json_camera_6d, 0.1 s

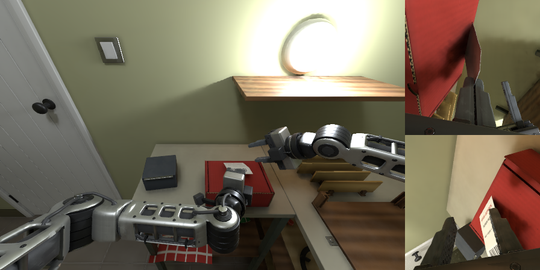R 182 59 507, -50 21 84, 43 90 3, 44. L 116 122 466, 38 -26 89, -1 -96 -28, 0. Base. Camera 1296, 0 -83 -56
{"right": {"position": [0.182, 0.059, 0.507], "rotation": [0.750, -0.375, 0.545, 0.428, 0.903, 0.031], "gripper": 0.044}, "left": {"position": [0.116, 0.122, 0.466], "rotation": [-0.926, -0.097, 0.364, -0.007, -0.961, -0.276], "gripper": 0.000}, "base": [0.000, 0.000, 0.000]}

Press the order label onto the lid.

{"right": {"position": [0.166, 0.061, 0.513], "rotation": [0.751, -0.375, 0.543, 0.429, 0.903, 0.031], "gripper": 0.044}, "left": {"position": [0.116, 0.136, 0.469], "rotation": [-0.926, -0.068, 0.371, -0.006, -0.981, -0.195], "gripper": 0.000}, "base": [0.000, 0.000, 0.000]}
